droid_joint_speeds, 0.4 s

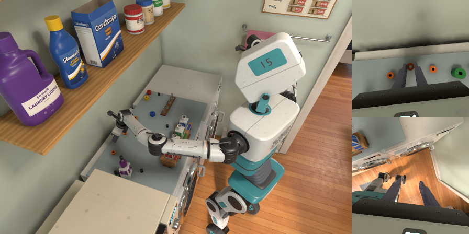R joints 126 63 -87 115 -58 113 -120, 330 -280 300, 0 0 -100, 0 -100 0, 62. L joints 89 44 -100 50 -101 63 -138, 680 489 57, 36 22 -90, 52 -85 0, 24. Torso joints 361. Base. Camera -233 782 1121, 53 -46 -71, -67 -74 -1

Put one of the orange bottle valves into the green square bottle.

[0.00, 0.00, 0.00, 0.00, 0.00, 0.00, 0.00, 0.52, 0.30, 0.52, 0.02, 1.28, -0.10, 0.25, 0.09, 0.89, 0.000, 0.000, 0.000, 0.000]
